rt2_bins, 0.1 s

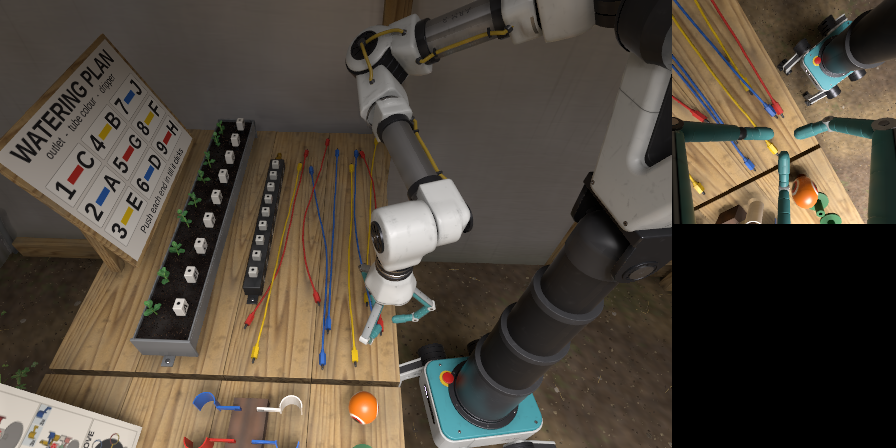R 338 -17 64, -1 0 -100, -36 93 0, 30, tips 0 -21 168, 19 11 167, -19 11 167. Base. Camera 473 331 786, -8 -65 -76, -99 11 1

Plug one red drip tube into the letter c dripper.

0 128 130 120 128 128 127 211 128 128 128 128 128 128 128 128 128 128 128 128
